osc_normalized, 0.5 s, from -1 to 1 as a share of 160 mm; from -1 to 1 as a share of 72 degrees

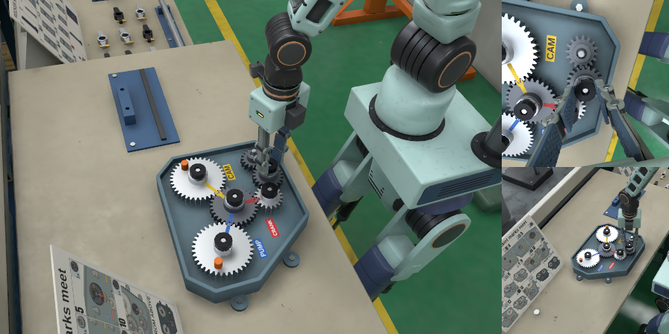R 299 -32 101, 0 0 -100, -91 -41 1, 31. Base. Camera 605 551 828, -27 -60 -75, -94 34 7

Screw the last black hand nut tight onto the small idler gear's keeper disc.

[0.000, 0.000, 0.000, 0.000, 0.000, 0.000, 0.33, 0.000, 0.000, 0.000]
